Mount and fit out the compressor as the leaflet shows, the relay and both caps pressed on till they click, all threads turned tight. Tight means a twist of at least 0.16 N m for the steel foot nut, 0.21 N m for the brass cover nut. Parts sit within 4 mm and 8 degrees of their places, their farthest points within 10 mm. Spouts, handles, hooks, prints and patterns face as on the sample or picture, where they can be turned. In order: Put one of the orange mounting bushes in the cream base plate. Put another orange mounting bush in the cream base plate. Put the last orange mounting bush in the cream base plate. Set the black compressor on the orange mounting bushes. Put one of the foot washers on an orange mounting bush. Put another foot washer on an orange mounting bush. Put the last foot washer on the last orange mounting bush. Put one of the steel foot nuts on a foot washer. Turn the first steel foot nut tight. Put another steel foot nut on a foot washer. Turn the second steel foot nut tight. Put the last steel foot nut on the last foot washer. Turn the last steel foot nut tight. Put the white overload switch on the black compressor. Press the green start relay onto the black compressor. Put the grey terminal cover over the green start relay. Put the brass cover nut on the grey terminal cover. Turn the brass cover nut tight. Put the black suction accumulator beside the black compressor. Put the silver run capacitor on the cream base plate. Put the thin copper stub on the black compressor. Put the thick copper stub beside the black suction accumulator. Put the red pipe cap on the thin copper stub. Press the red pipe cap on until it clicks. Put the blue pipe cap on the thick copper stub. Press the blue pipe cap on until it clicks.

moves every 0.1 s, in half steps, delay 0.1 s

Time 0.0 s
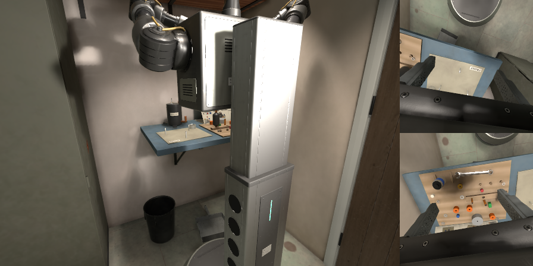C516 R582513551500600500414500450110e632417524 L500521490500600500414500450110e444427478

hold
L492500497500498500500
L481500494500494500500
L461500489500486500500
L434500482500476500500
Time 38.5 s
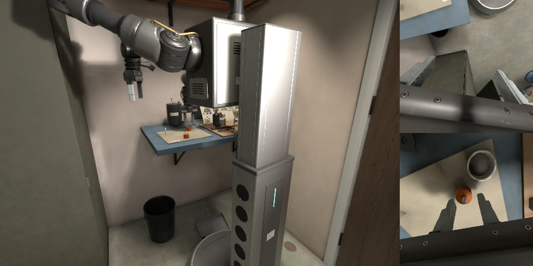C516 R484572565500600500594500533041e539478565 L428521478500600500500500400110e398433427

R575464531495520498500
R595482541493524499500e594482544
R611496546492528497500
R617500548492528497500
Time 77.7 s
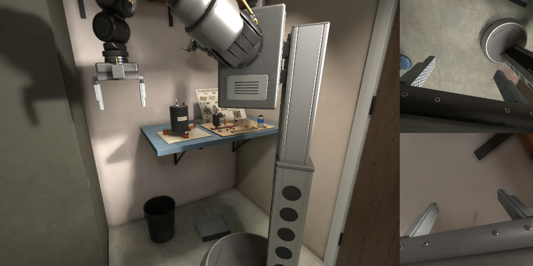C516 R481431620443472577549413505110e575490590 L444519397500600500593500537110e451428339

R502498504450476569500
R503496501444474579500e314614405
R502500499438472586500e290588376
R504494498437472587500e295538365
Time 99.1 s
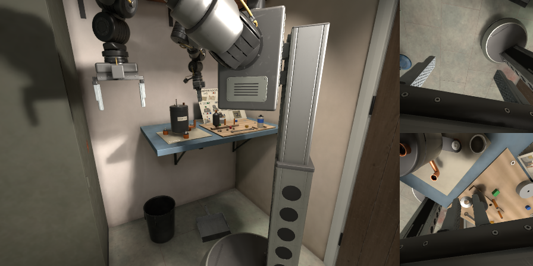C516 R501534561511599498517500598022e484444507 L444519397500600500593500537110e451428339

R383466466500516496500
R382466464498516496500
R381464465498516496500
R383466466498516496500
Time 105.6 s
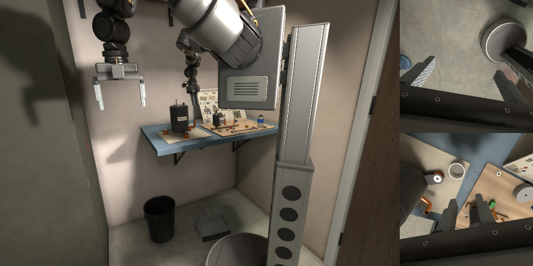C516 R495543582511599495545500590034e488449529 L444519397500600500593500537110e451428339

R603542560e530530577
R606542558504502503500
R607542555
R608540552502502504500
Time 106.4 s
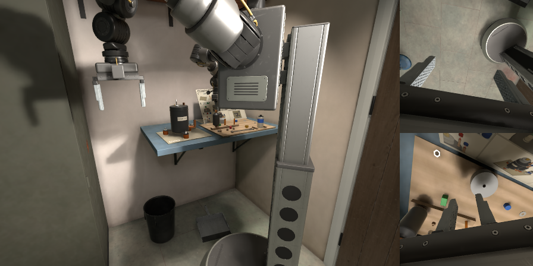C516 R541561606506600497547500588034e505463561 L444519397500600501593500537110e451428339

R614540538502502504500
R614540538502502504500
R616540537502502504500
R612540534504502503500
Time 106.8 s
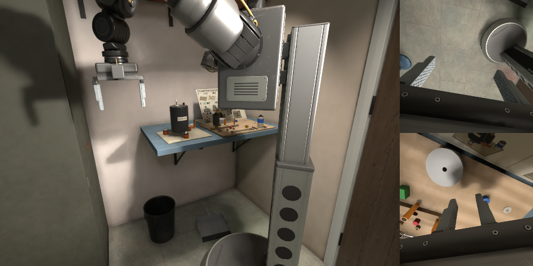C516 R564570614503600498548500588034e521472575 L444519397500600501593500537110e451428339

R608538534504502503500e602526549
R598536533504502503500e600524541
R583528525502500504500e587526529
R566522520e568526519
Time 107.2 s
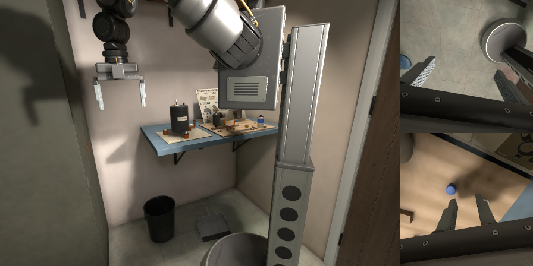C516 R585577621501600499549500587034e541478586 L444519397500600501593500537110e451428339

R543514514501500502500e548512511
R525510510
R511504503
R504500500
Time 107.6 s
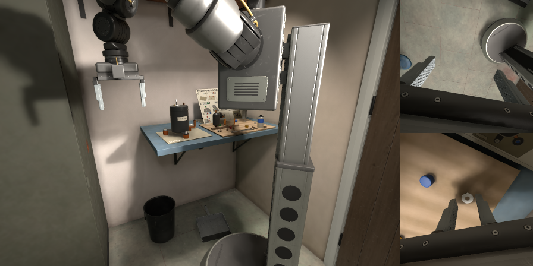C516 R593580624500600500549500587034e553481589 L444519397500600500593500537110e451428339

hold
hold
hold
R500510500
R500520500
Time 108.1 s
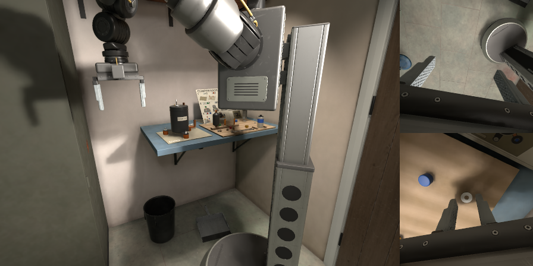C516 R594580624500600500549500587034e553481589 L444519397500600500593500537110e451428339

R500522500
R500518500
hold
hold
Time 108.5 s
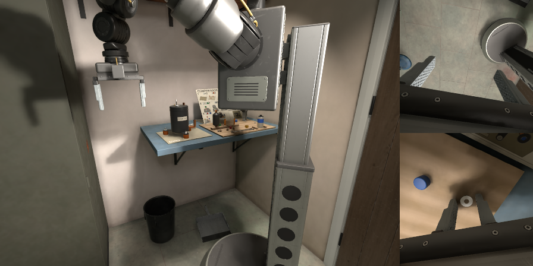C516 R593584624500600500549500587034e554484589 L444519397500600500593500537110e451428339

R500502500
R500502500500500500497
hold
hold
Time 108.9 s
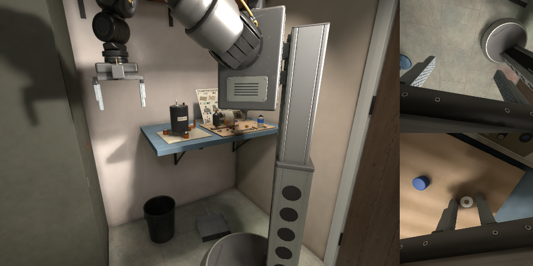C516 R594584624500600500549500587032e554484589 L444519397500600501593500537110e451428339

R500502500500500500497
hold
R500502500500500500497
hold
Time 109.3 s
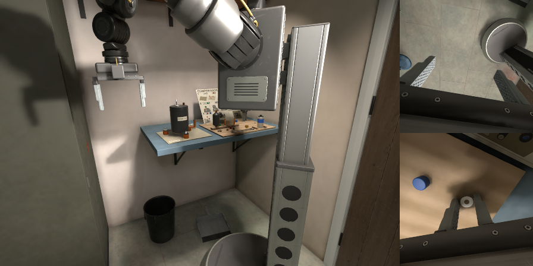C516 R594584624500600500549500587028e554484589 L444519397500600500593500537110e451428339

R500502500500500500497
hold
R500502500500500500497
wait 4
R500488500
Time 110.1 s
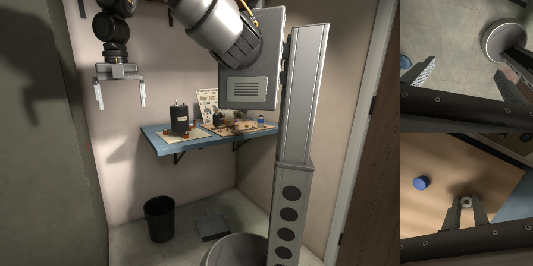C516 R594584623500600500549500587021e554484589 L444519397500600500593500537110e451428339

R500470500
R500442500
R500420500
R497414499
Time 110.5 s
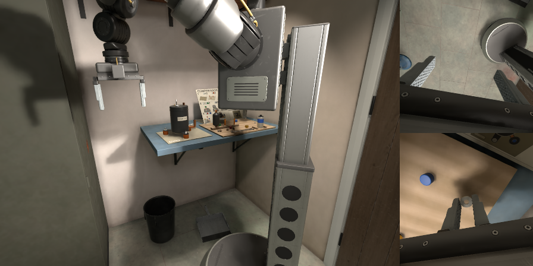C516 R594577624500600500549500587021e552481589 L444519397500600500593500537110e451428339

R499424498e489444497
R500446500e496452497
R500466500e504464498
R500484500e499480498
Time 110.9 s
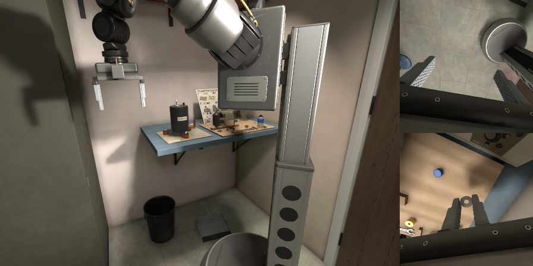C516 R593563624500600500549500587021e550470588 L444519397500600500593500537110e451428339

hold
hold
hold
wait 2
R503502501
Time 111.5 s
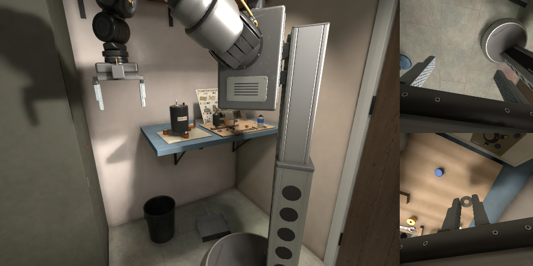C516 R593562623500600500549500587021e550468588 L444519397500600500593500537110e451428339

hold
hold
hold
B499500501
B494500507
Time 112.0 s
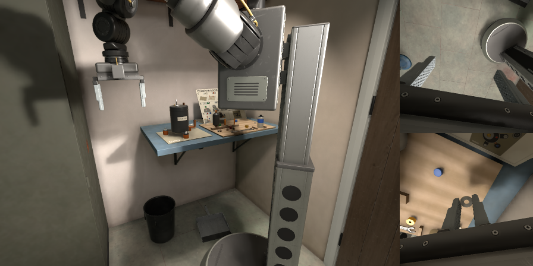C516 R594562624500600500549500587021e551468588 L444519397500600500593500537110e451428339

B484500518
R501498497 B472499534
L508496494 B461498551
R502496495 B452497564
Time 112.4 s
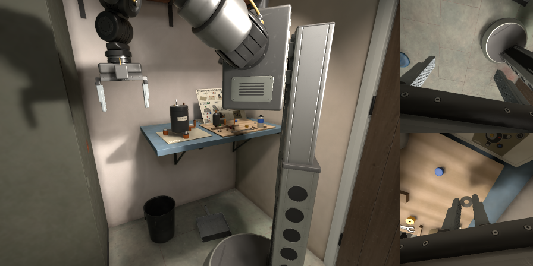C516 R592562623500600500546500589021e551468585 L449519391501600500592499540110e460428333

B443496571
L503500496 B437494578
R501502502 B433494582
R503500501 B432493581
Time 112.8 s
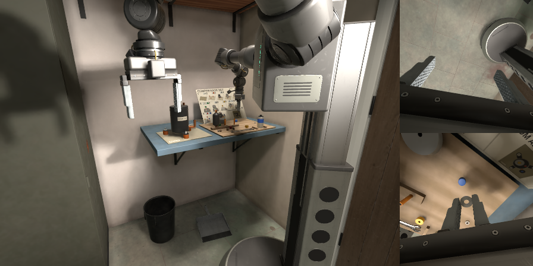C516 R577562617500600500529500596021e543468573 L481519362500600501583499556110e502428308

B431493579
B433493576
B438494568
B445495559
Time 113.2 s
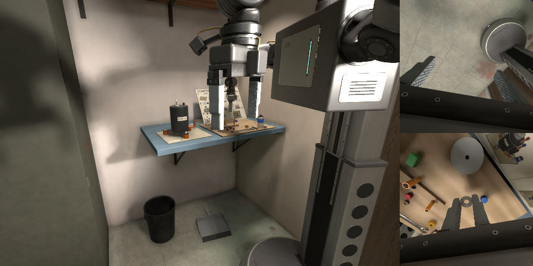C516 R560562606500600500506500600021e537468556 L527519337500600501567500574110e559428288

B454496548
R497504504 B464497537
L495502503 B476498524
R498502501 L492502502 B487498511
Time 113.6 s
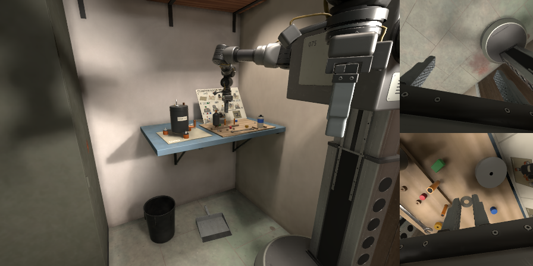C516 R552562598500600500490500599021e537468544 L562519326499600501555500584110e601428283

R499502503 L492502502
hold
hold
hold
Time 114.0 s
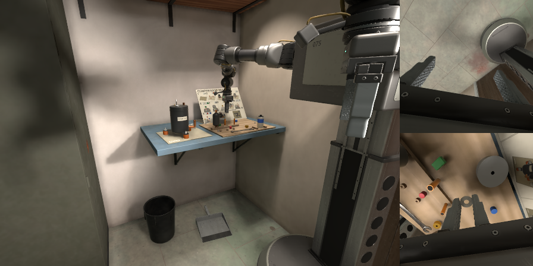C516 R553562598500600500489500599021e539468544 L565519326500600500554500584110e605428284

hold
hold
hold
hold
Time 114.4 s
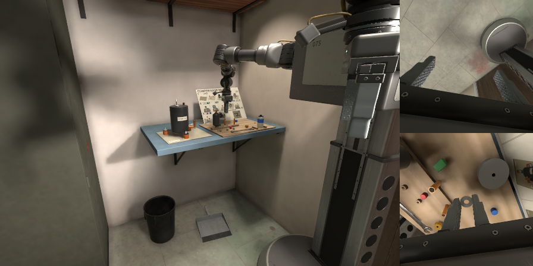C516 R552562597500600500488500599021e538468543 L566519326500600500553500585110e606428284

hold
hold
R502486499 B500500500
R499470498
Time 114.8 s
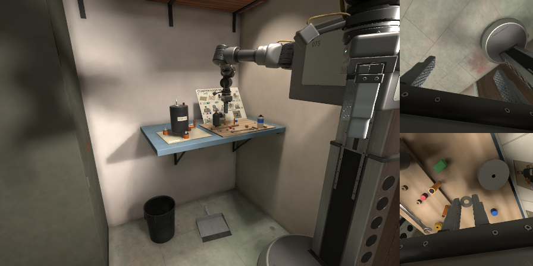C516 R551562598500600500488500599021e538468543 L566519326500600500553500585110e606428284

R490452489500496500500
R480442479499490498500e487444471
R463446458501482497500e475444452
R447458442500474496500e461464432
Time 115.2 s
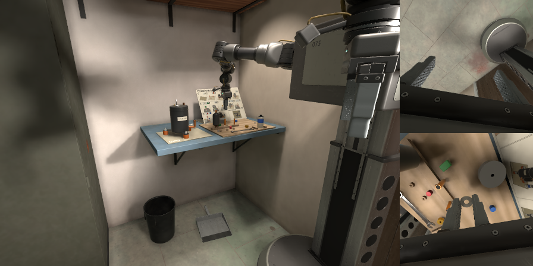C516 R550554596500600500485500599021e537462540 L566519326500600500553500585110e606428284

R429474424502466495500
R417484412503460492500
R414490407503458492500
R413490405503458492500
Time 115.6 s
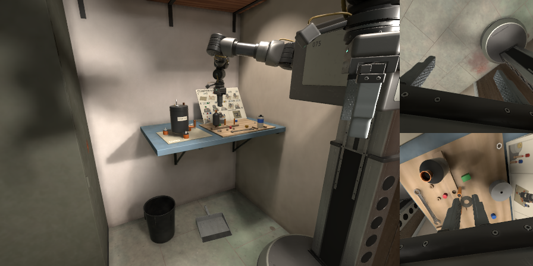C516 R537547582504600502463500593021e527457523 L566519326500600500553500585110e606428284

R414488407502458495500
R413488405503458496500
R413488405503458496500
R413490405504458495500
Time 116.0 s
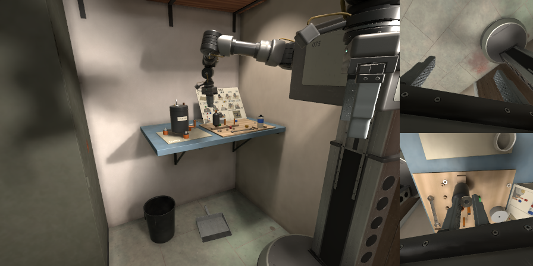C516 R519545562507600506437500578021e519458500 L566519326500600500553500585110e606428284

R412490408504458495500
R412490408504458495500e498500409
R414488407505458497500e503496418
R415490409505458497500
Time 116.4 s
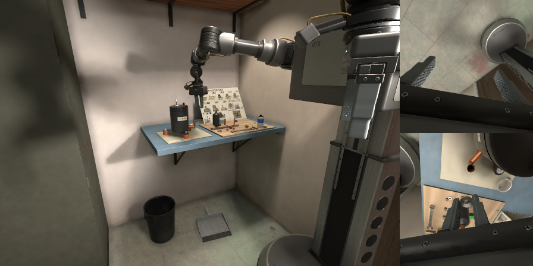C516 R501543543508599511417500556021e517459480 L566519326500600500553500585110e606428284

R425502420505464497500
R437520434504470498500
R455546451503478501500
R467568467503484501500
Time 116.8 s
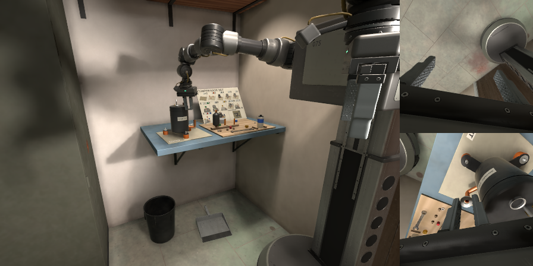C516 R485543526506598517406500533021e518461468 L566519326500600500553500585110e606428284

R483590484
R492600493500496500500
R500594500
R500578500
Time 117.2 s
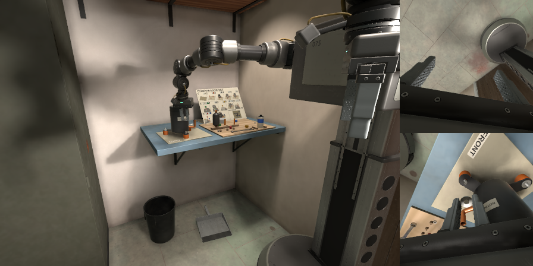C516 R481560522505598519403500526021e517473466 L566519326500600500553500585110e606428284

R501552502
R500532500
R500512500
hold
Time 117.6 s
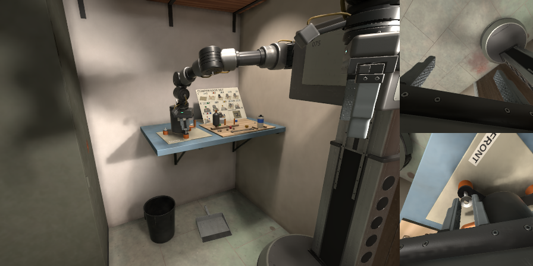C516 R481572522505598518403500526021e517481467 L566519326500600500553500585110e606428284

R503500501
hold
hold
R500504500
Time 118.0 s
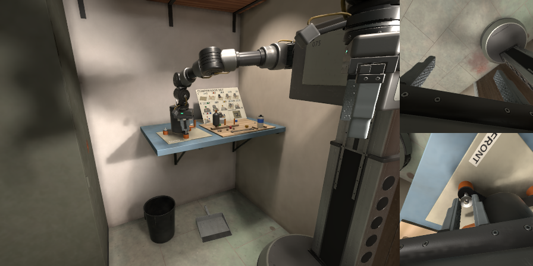C516 R481573522505598518403500526021e517481467 L566519326500600500553500585110e606428284

R500510500
R502516499
R500516500
R500516500
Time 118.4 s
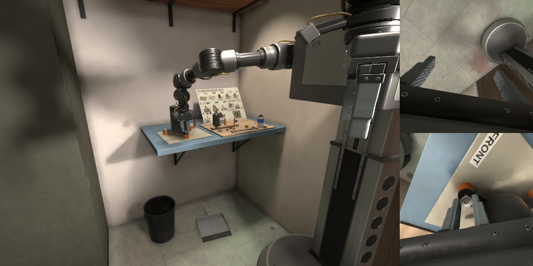C516 R481575522505598518403500526022e517483468 L566519326500600500553500585110e606428284

R500516500
hold
R500504500
hold
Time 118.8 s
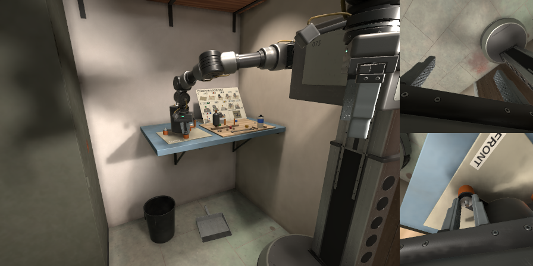C516 R481577522505598518403500526021e517485468 L566519326500600500553500585110e606428284

hold
hold
R500502500500500500508
hold
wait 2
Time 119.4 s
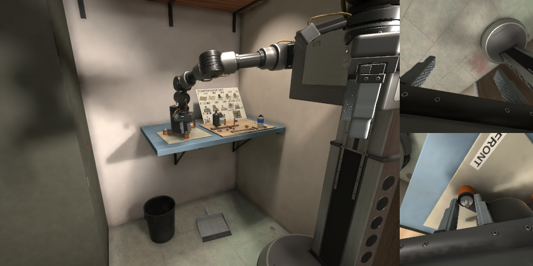C516 R481578522505598518403500526029e517485468 L566519326500600500553500585110e606428284

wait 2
R500486500
R500470500
R503440501
R508420503500500500497
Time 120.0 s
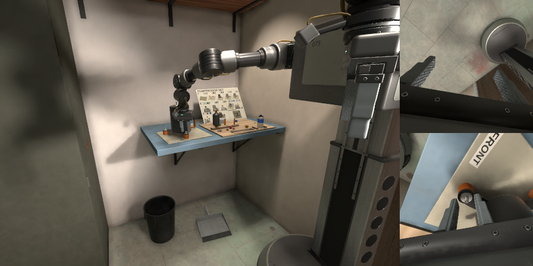C516 R481574522505598518403500526029e517483467 L566519326500600500553500585110e606428284

R522416509502500499500
R541432515
R565458525504502498500
R587480534505504497500
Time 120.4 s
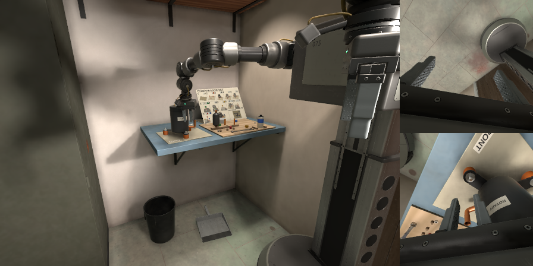C516 R487559524505598519403500525026e517474463 L566519326500600500553500585110e606428284

R606500540505504497500e505514479
R618512545505504497500e503522487 Le498498501
R626518548507504496500e500530500 Le501498502
R626518548507506496500e498534510
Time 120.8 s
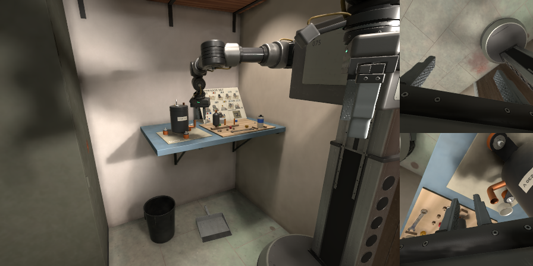C516 R509559532506597523404500528026e518476459 L566519326500600500553500585110e606428284

R623516551507504496500e496532522
R620516553507504496500
R621518557507504496500
R617516561508504498500
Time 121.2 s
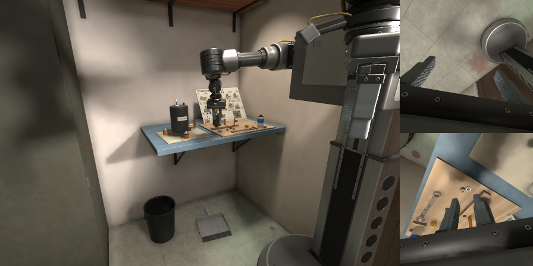C516 R534562543509596528405500531026e517482464 L566519326500600500553500585110e606428284

R614516565507504496500
R614516569507506496500
R610516574505506497500
R606516576505504497500
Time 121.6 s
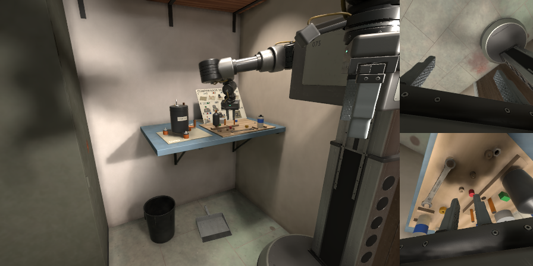C516 R557566556511594532406500534026e516491481 L566519326500600501553500585110e606428284

R607516580507504496500
R604516584507504496500
R601516587508504498500
R598516589506504499500
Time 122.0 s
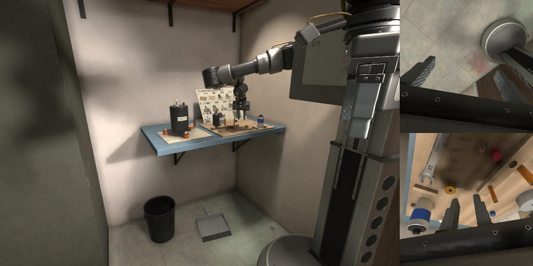C516 R578569573514592536407500536026e521498506 L566519326500600501553500585110e606428284

R596516590505504497500
R595516588507504496500
R586514579e559516589
R574512570505502497500e556510574
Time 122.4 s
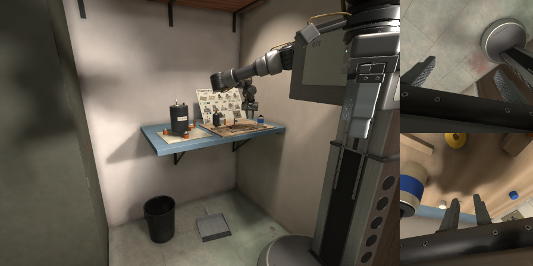C516 R598573591517590539408500539026e533505529 L566519326500600500553500585110e606428284

R557512554505502497500
R543516539
R523520519503502501500
R508520507
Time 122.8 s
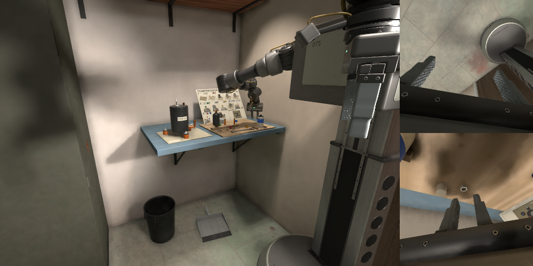C516 R609576601518589541408500540026e542507541 L566519326500600500553500585110e606428284

R500514500
R500506500
hold
hold
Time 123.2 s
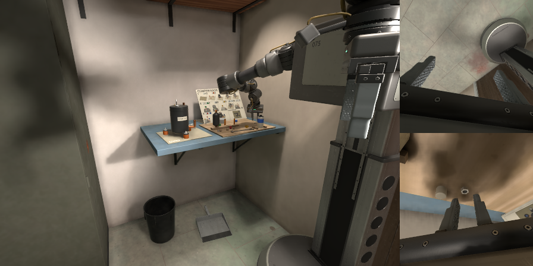C516 R609578602518589542409500540026e544509542 L566519326500600500553500585110e606428284

R499510498500494500500
R499520498500490500500
R499526498
R500522500
hold
